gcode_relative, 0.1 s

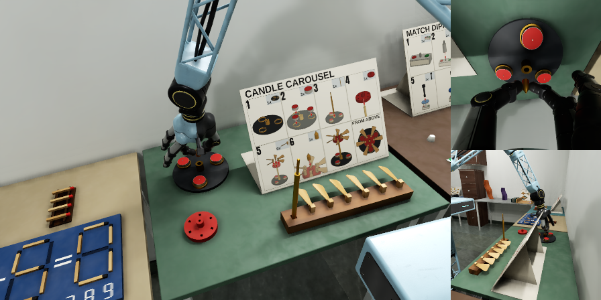R 697 418 82, 34 5 -94, 4 100 6, 9, tips 0 -17 175, 30 98 175, 0 15 177, -30 100 174. Camera -7 419 653, 76 -9 -64, -20 -97 -10

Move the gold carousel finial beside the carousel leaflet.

G91 G1 X-24.4 Y-12.8 Z-3.8 A-0.3 B0.3 C-3.8 S0.0
